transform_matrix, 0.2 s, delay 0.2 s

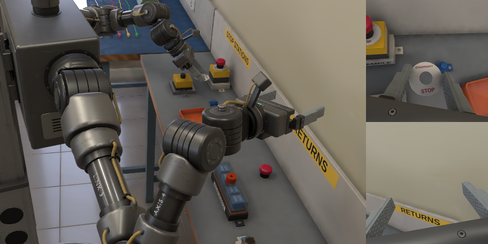R 460 -459 1258, 96 26 -7, 27 -95 17, 110. L 602 203 962, 61 -34 -71, -50 -87 -1, 50. Camera -95 -1065 1724, 37 74 -56, 91 -41 6
right matrix: 0.022 0.271 0.962 0.460 0.180 -0.948 0.262 -0.459 0.983 0.168 -0.070 1.258; gripper: 0.110
left matrix: 0.616 -0.495 0.613 0.602 -0.356 -0.869 -0.344 0.203 0.703 -0.006 -0.711 0.962; gripper: 0.050

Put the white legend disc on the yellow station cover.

right matrix: 0.022 0.270 0.963 0.460 0.181 -0.948 0.262 -0.459 0.983 0.168 -0.070 1.258
left matrix: 0.619 -0.488 0.616 0.574 -0.350 -0.873 -0.340 0.280 0.703 -0.006 -0.711 0.951; gripper: 0.047
